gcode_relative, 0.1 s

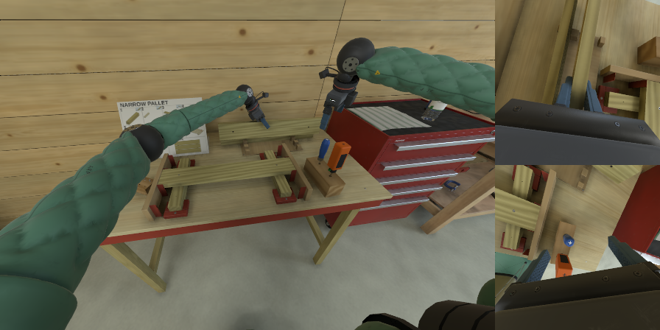R 691 -428 290, 26 -16 -95, 54 -79 28, 110. L 966 -255 139, -1 -59 -80, -100 1 0, 21. Base. Head -9 39. Camera 150 -20 552, 76 -12 -64, -16 -99 0

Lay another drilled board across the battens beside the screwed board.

T1 G91 G1 X0.0 Y21.6 Z-2.7 A-1.2 B-1.3 C3.1 S110.0
T2 G91 G1 X-10.8 Y12.3 Z7.7 A-0.1 B2.2 C0.0 S0.0
M100 (base) -0.1 0.1 0.0
